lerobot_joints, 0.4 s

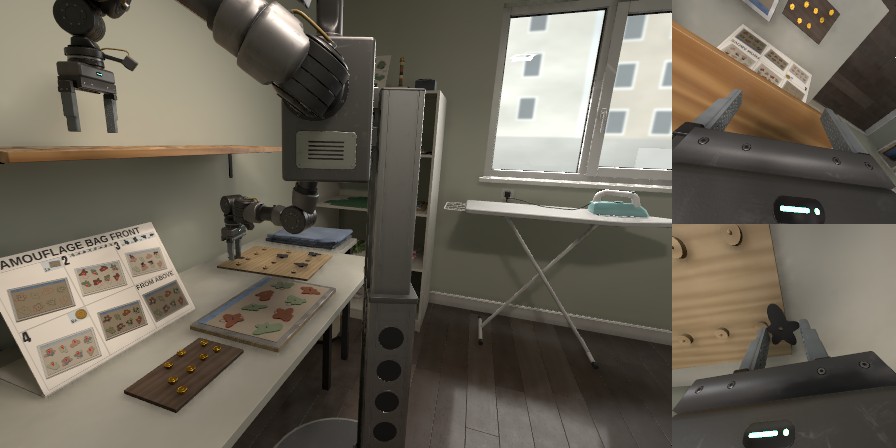R joints 9 7 22 87 19 -98 -28, 432 -461 65, 0 -1 -100, 23 97 -1, 43. L joints 125 8 -113 84 -78 36 163, 550 99 540, 0 0 -100, 0 100 0, 110. Torso joints 879. Base. Camera 14 881 524, 1 -97 -23, -100 -2 2
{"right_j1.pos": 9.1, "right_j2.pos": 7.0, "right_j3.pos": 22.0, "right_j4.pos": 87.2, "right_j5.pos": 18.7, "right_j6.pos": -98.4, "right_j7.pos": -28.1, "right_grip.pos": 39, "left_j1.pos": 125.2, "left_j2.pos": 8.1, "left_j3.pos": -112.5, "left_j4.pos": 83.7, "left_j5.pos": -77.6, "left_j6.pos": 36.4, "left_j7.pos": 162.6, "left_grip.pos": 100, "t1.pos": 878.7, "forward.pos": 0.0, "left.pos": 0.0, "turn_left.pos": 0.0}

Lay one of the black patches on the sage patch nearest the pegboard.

{"right_j1.pos": -0.7, "right_j2.pos": 1.2, "right_j3.pos": 10.3, "right_j4.pos": 101.3, "right_j5.pos": 7.2, "right_j6.pos": -100.7, "right_j7.pos": -41.3, "right_grip.pos": 30, "left_j1.pos": 125.2, "left_j2.pos": 8.1, "left_j3.pos": -112.5, "left_j4.pos": 83.8, "left_j5.pos": -77.6, "left_j6.pos": 36.4, "left_j7.pos": 162.7, "left_grip.pos": 100, "t1.pos": 878.6, "forward.pos": 0.0, "left.pos": 0.0, "turn_left.pos": 0.0}
